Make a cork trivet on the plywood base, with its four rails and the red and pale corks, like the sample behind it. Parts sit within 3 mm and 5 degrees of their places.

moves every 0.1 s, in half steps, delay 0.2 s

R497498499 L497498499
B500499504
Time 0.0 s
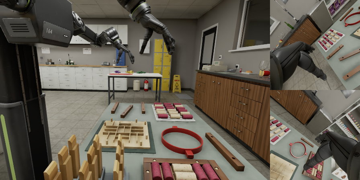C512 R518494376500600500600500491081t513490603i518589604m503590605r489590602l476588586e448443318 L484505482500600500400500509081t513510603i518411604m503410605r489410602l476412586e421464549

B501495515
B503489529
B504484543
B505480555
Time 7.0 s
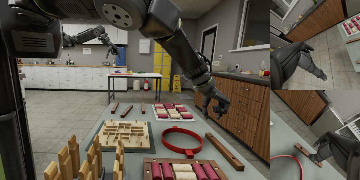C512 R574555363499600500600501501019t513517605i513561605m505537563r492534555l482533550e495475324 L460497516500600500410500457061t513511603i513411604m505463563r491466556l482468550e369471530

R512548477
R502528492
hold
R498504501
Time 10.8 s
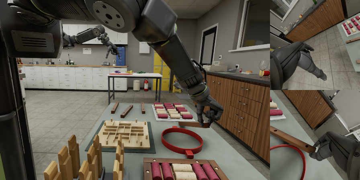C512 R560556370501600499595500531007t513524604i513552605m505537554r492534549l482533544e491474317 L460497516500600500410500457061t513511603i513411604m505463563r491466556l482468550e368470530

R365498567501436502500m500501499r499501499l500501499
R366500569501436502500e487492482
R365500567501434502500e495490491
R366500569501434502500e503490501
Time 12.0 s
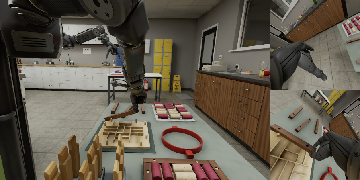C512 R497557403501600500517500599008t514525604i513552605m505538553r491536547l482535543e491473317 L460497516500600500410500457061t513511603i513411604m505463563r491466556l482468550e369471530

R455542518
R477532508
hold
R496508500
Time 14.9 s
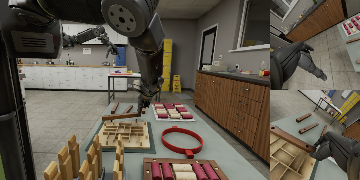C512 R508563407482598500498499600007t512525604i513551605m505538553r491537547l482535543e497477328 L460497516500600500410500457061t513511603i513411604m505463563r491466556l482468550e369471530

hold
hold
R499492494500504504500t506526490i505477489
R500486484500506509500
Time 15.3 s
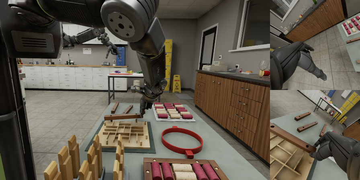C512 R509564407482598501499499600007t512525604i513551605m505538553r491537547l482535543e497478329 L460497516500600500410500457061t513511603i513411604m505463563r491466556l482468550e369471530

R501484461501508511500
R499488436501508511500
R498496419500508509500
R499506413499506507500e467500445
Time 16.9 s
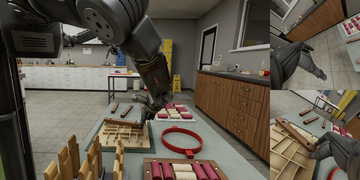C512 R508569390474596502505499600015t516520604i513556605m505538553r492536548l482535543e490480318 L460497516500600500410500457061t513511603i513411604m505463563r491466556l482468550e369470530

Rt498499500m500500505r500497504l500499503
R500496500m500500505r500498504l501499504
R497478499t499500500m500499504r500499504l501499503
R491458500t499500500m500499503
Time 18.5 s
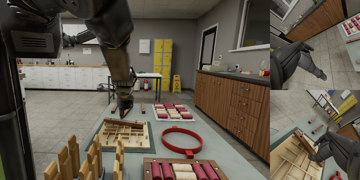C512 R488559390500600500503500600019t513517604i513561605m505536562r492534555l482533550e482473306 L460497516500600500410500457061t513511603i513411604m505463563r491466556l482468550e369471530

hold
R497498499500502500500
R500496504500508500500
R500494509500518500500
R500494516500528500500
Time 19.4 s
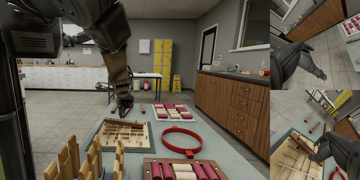C512 R488558393499600500521500598019t513517604i513561605m505536562r492534555l482533550e481477306 L460497516500600500410500457061t513511603i513411604m505463563r491466556l482468550e369471530

R500506509
R499506503
hold
hold
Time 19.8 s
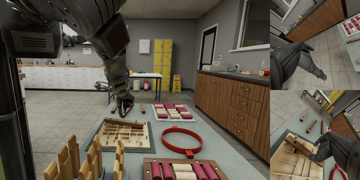C512 R488559395500600500528500596019t513517604i513561605m505536562r492534555l482533550e482479307 L460497516500600500410500457061t513511603i513411604m505463563r491466556l482468550e369471530

hold
R499520498
R499540498
R497554499
R497554499t500503500i500498500
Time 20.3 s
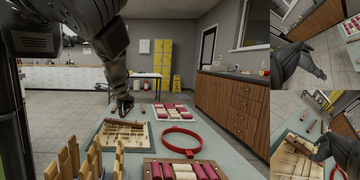C512 R488561395500600500528500596019t513517604i513561605m505536562r492534555l482533550e482481308 L460497516500600500410500457061t513511603i513411604m505463563r491466556l482468550e369471530

R497540499t500508500i500492500
Rt500502500i500497500
R499508498500502500500t500506499i500494499m500500499r500500499
Rt500503500i500497500m500500501r500501500
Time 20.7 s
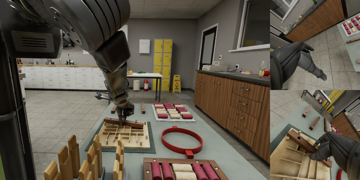C512 R488569395500600500528500596011t513522604i513556605m505536562r492534555l482533550e482485310 L460497516500600500410500457061t513511603i513411604m505463563r491466556l482468550e369471530

Rt500504500i500497500r500500501
Rt500499500i500501500r500500501
Rt500503499i501496499m500500499r500500499
R500496500t500508498i501491498m500500497r500500497l500500498
R498480501t501510497i502490497l501500498
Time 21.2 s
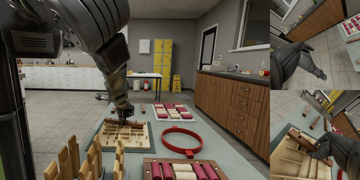C512 R488569395500600500529500596009t513524604i513554605m506536562r492534556l482533550e482485310 L460497516500600500410500457061t513511603i513411604m505463563r491466556l482468550e369471530

R498462504500498500500t501510497i501491497m500500497r500500498
R498452517500488500500t501511497i501490497m500500497r500500498l501501498
R498456533500478500500r500500498
R497470548500468500500m500500497r500500498l500500498e542478543
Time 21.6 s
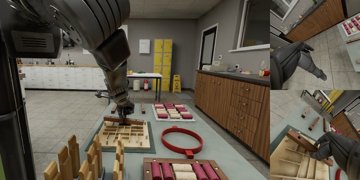C512 R488563397500600500526500597007t513525604i513553605m506537558r492534552l483533547e483483309 L460497516500600500410500457061t513511603i513411604m505463563r491466556l482468550e369471530

R498486557500464500500
R497504552500468500500m500500497r500500498l500500498
R498514540500476500500
R498518524
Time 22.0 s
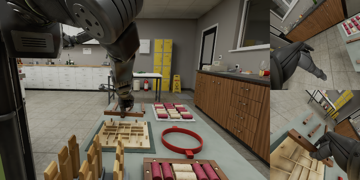C512 R488561405500600500509500600007t513525604i513553605m506537555r492534550l482533545e490480317 L460497516500600500410500457061t513511603i513411604m505463563r491466556l482468550e369471530

R497518511m500501499r500501498l500501499
hold
hold
hold
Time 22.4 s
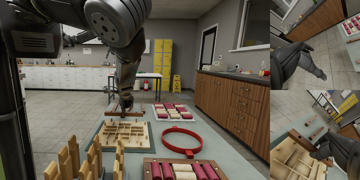C512 R488564408500600500503500600007t513525604i513553605m506537553r492534548l482534544e492482321 L460497516500600500410500457061t513511603i513411604m505463563r491466556l482468550e369471530

hold
R499504498
R499508498500498500500
R499512498m500500499r499501499l500501499
R499510498
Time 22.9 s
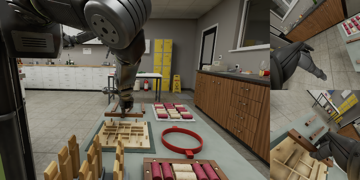C512 R488565408500600500503500600007t513525604i513553605m506538553r492535548l482534543e492482322 L460497516500600500410500457061t513511603i513411604m505463563r491466556l482468550e369471530

R499508498
hold
hold
hold
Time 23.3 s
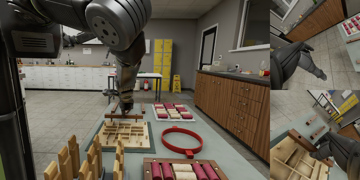C512 R488567408500600500503500600007t513525604i513553605m506537552r491535547l482535543e492483322 L460497516500600500410500457061t513511603i513411604m505463563r491466556l482468550e369471530

R497500499
R496502498
R498508497
R498512497
R499514498
R497512499
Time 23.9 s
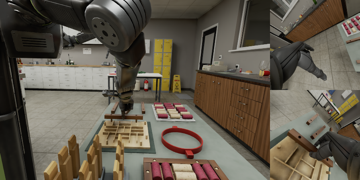C512 R488568408500600500503500600007t513525604i513553605m506537552r491535547l482535543e492483322 L460497516500600500410500457061t513511603i513411604m505463563r491466556l482468550e369471530

R499510498
hold
R499502498
hold
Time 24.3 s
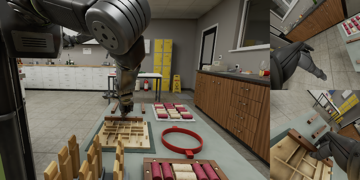C512 R488570408500600500502500600007t513525604i513553605m506537552r491535547l482535543e492485323 L460497516500600500410500457061t513511603i513411604m505463563r491466556l482468550e369471530

hold
R497504499
R497508499
R497508499
R498506501t500508498i501492498r500501500
R498504501t500503499i500497499r500501500
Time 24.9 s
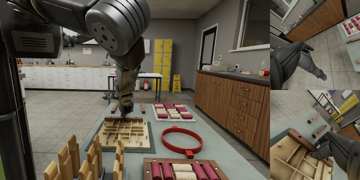C512 R488571408500600500503500600007t513525604i513553605m506537552r491535547l482535543e492485323 L460497516500600500410500457061t513511603i513411604m505463563r491466556l482468550e369471530

Rt500499500i500501500r500499500
R500500500502500499500t500499500r500499500
Rt500498500i500502500
Rt500498500i500503500
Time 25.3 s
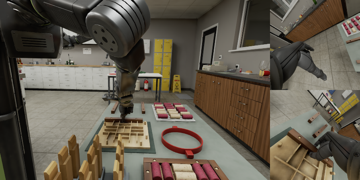C512 R488572408500600500503500600009t512524604i513554605m506537552r491535547l482535543e492486323 L460497516500600500410500457061t513511603i513411604m505463563r491466556l482468550e369471530

Rt500497500i500503500
Ri500503500m500500501r500500501l500500501
Rm500499505r500500503l500499503
Rt500499500i500502500m500500506r500499503
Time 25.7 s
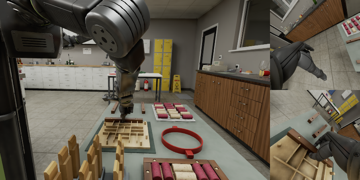C512 R488572408500600500503500600014t512521604i513557605m506537552r491535547l482535543e492486323 L460497516500600500410500457061t513511603i513411604m505463563r491466556l482468550e369471530

R497496499t500499500m500500505r500499505l501498504
R497476499m499500505l500500503
R497454502t500498500i500502500r500500504
R491430517500494500500r500500502l500500501
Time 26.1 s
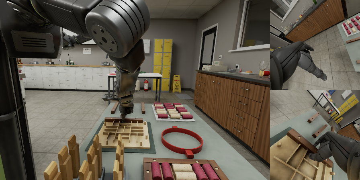C512 R488571408500600500503500600016t512520604i513559605m506537559r491534552l482533547e492485323 L460497516500600500410500457061t513511603i513411604m505463563r491466556l482468550e369471530

R485420534500484500500m500500501r500500502l500500501
R480432550500464500500m500500501
R479452560498444501500
R479472569498432501500e554442612
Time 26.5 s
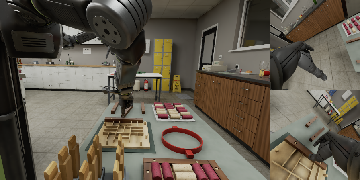C512 R486561411501600501498500600018t512518604i513561605m505537562r491534555l481534549e495479325 L460497516500600500410500457061t513511603i513411604m505463563r491466556l482468550e369471530

R479484576500428500500l501499501e541474613
R474492584500428500500e526508607
R469496587500426500500e516528606
R465496589501426502500e507538611
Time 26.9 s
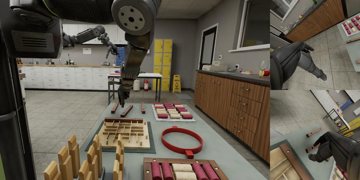C512 R483556423501600499462501592018t512518604i513561605m505537562r491534555l482533549e502473342 L460497516500600500410500457061t513511603i513411604m505463563r491466556l482468550e369471530

R465496589503424501500e499540613
R466496590504424502500e492538620
R468498589503426501500e483538624
R469498587503426501500e474534629
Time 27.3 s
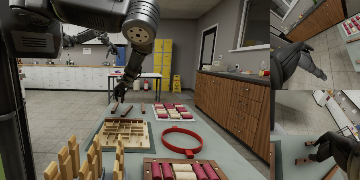C512 R478556439500600499423501564018t512518604i513561605m505537562r491534556l482533550e503479361 L460497516500600500410500457061t513511603i513411604m505463563r491466556l482468550e369470530

R470500581500426500500
R472504573502426499500
R475510565502430499500
R479524556502448499500
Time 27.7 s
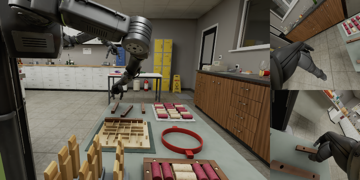C512 R474556452500600500405500532018t512518604i513561605m505537562r491534556l482533550e498484382 L460497516500600500410500457061t513511603i513411604m505463563r491466556l482468550e369471530

R481536548500468500500
R487538530
R494530515
R498518504
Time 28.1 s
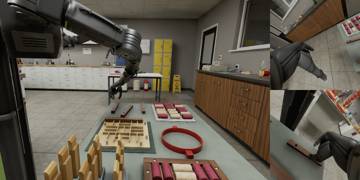C512 R471561462500600500400500504018t512518604i513561605m505537562r491534556l482533550e490489397 L460497516500600500410500457061t513511603i513411604m505463563r491466556l482468550e369471530

hold
R498502497502500499500
hold
hold
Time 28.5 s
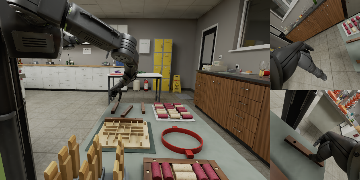C512 R470564463500600500400500503018t512518604i513561605m505537562r491534556l482533550e488491398 L460497516500600500410500457061t513511603i513411604m505463563r491466556l482468550e369471530

R501498497
R499508498
R498528497
R496546498e473538509
R498554497e466548510
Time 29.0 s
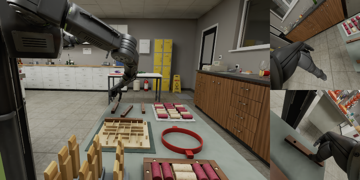C512 R470565463500600500400500503018t512518604i513561605m505537562r491534556l482533550e488492398 L460497516500600500410500457061t513511603i513411604m505463563r491466556l482468550e369471530

R498546497t501505500i500495500e468542509
R500530496t500510500i500490500
Rt500503500i500497500
R499504498t501507498i501493498m500500498r500500498l500500499
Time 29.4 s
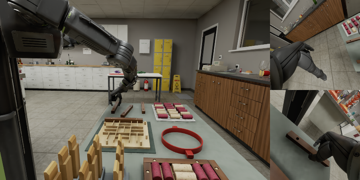C512 R470573463500600500400500503014t513521604i513559605m505537562r491534556l482533550e483498399 L460497516500600500410500457061t513511603i513411604m505463563r491466556l482468550e369471530

Rt501500500i500498500m501500500r501500500l500500501
Rt500504499i500494499m500500499r500500499l500500499
Rt500509498i501490497m500500497r500500498l500500498
Rt501511497i502489497l501500498
R498486497m500500497r500500498l501501498
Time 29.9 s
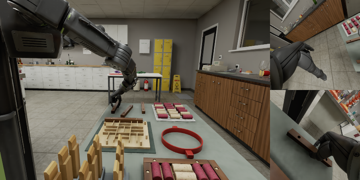C512 R470574463500600500400500503007t513525604i513553605m505537560r492534554l482533549e483499399 L460497516500600500410500457061t513511603i513411604m505463563r491466556l482468550e369471530

R498466497m500500497r500500498l501501498
R498436485r500500498
R499410466m500500497r500500498l500500498
R498406435
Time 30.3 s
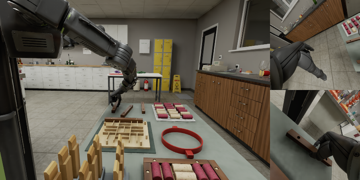C512 R470569463500600500400500503007t513525604i514553605m505537556r492534551l483534546e485497397 L460497516500600500410500457061t513511603i513411604m505463563r491466556l482468550e369471530

R495424402m500500498r500500498l500500498e568458397
R494452375e559466381
R494476359
R493490353m500501499r500501498l500501499
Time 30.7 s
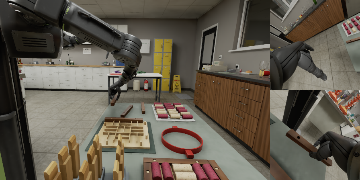C512 R470558453501600501400501503007t513525604i514553605m505537554r492534549l482534544e496490382 L460497516500600500410500457061t513511603i513411604m505463563r491466556l482468550e369471530

R493496353
R493500353e512484367
R493500353e503480367
R492500351r499501499e493476366
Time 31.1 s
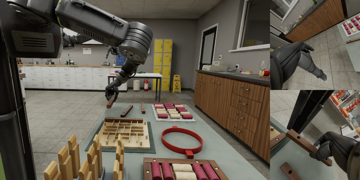C512 R469556429501600501400501503007t513525604i514553605m505538553r492535548l482535543e501487359 L460497516500600500410500457061t513511603i513411604m505463563r491466556l482468550e368470530

R492500351
R492504351
R493512353
R492524369
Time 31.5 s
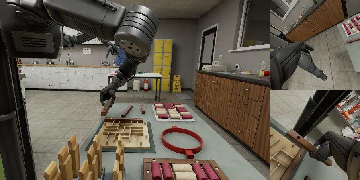C512 R468556403501600501400501503007t513525604i514553605m505538553r491535547l482535543e498484337 L460497516500600500410500457061t513511603i513411604m505463563r491466556l482468550e368470530

R495540397
R496546431
R498538464
R497526483
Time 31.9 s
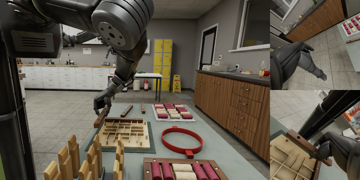C512 R467561385500600501400500503007t513525604i514553605m505538553r491535547l482535543e492483322 L460497516500600500410500457061t513511603i513411604m505463563r491466556l482468550e369470530

R499512494
hold
hold
hold
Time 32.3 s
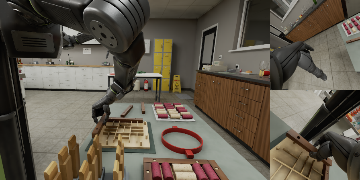C512 R467564383500600500400500503007t513525604i514553605m505538553r491535547l482535543e491484321 L460497516500600500410500457061t513511603i513411604m505463563r491466556l482468550e369471530

R497504499500504500500
R497508499502506499500
R497510499
R499510498
hold
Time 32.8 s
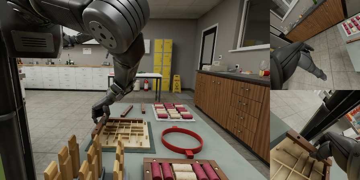C512 R466565383500600501400500505007t513525604i514553605m505538553r491535547l482535543e491484321 L460497516500600500410500457061t513511603i513411604m505463563r491466556l482468550e369471530

hold
hold
hold
R497500499
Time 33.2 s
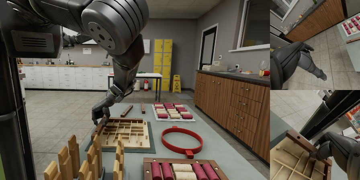C512 R466566383500600501400500506007t513525604i514553605m505538553r491535547l482535543e491484321 L460497516500600500410500457061t513511603i513411604m505463563r491466556l482468550e369471530

R497502499
R497508499
R500512500e505502509
R500514500e506502510
R499514498
R499510498 L499498498
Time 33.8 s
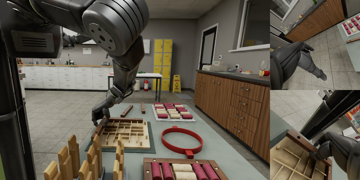C512 R466568383500600501400500506007t513526604i514553605m505538553r491535547l482535543e491485322 L460497516500600500410500457061t513511603i513411604m505463563r491466556l482468550e369471530

hold
hold
hold
R497504499498502501500 L498518492t500497501i500502501
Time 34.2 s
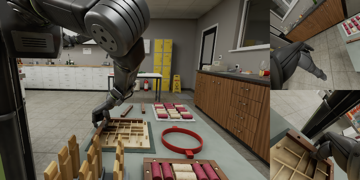C512 R466569383500600501400500506007t513526604i514553605m505538553r491535547l482535543e492485323 L460497516500600500410500457061t513511603i513411604m505463563r491466556l482468550e369471530

R497510499 L496540484502498499500t500492501i500508501
R497512499 L495574475t500489501i500511501
R497510499t502508498i501492497 L493598467500496500500t500488500i500512500
Rt500503499i500497499 L492616461499494498500t500489500
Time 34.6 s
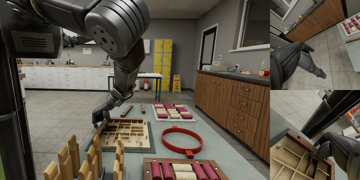C512 R466571383500600500400500507007t513525604i514553605m505538553r491535547l482535543e492486323 L460503514500600500410500457049t513503605i513419606m505463563r491466556l482468550e368472530

R497498499t500499500i500501500 L492624457499494498500t500488500i500509500
R499480498t500499500i500502500 L492626457500494500500t500487500i500512500
R502456499t500499500i500502500 L492628457500494500500t500497500i500503500
R512424498500502500500t500498500i500503500 L492628457500494500500t500493499i500507499m500500498r500500498l501499499
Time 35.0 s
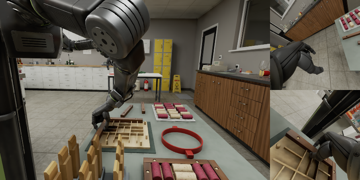C512 R466570383500600500400500507010t513523604i514554605m505538553r491535547l482535543e492486323 L459525507500600500412500453025t513486605i513435606m505463563r491466556l482468550e368478528

R528404496500508500500t500497500i500504500m500500501r500500501l500500501 L492628457500494500500t500499500i500504500m499500500r500499500l501500500
R545400495500528500500m500499504r500500503 L491628459500494500500t500497500m500500501r500500501
R560408496500548500500t500498500i499502500m500498506r500499503l500498504 L493624463500494500500t500498500i500503500m500500501r500500501
R576418496500562500500i499501500m500499506r500499505l500499503 L494610469t500492499i500508499m500500498r500500498l500500499
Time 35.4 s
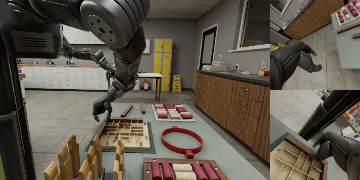C512 R470557383500600500401500512014t512521604i513558605m505537554r491535548l482535544e490479318 L458544501500600500413500451021t513484604i513438605m505463562r492466555l482467550e370490525

R587426495500570500500t500499500m500500505l501498503 L494590478t500499500i500502500m500500499r500500499l500499500e509546479
R596430494500572500500i500501500m500500502r500500503l501499503 L496562489i500498500m500500501r500500501l500500501
R600430494500572500500m500500502 L497538495r500500501l500500501
R603430495500572500500r500500502 Lm500500501
